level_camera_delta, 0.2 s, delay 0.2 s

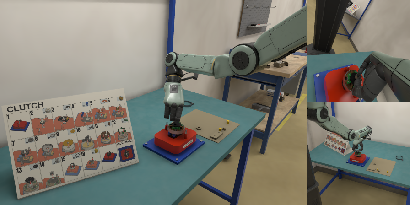R 105 466 891, -1 100 0, -8 0 -100, 8, tips 22 36 129, 24 74 132, 8 52 89, -13 49 79. Base. Camera 587, 1 39 92, 100 -3 0

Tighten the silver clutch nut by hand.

R500499500499519498492t501505497i501495496m500500496r500500496 B500500500
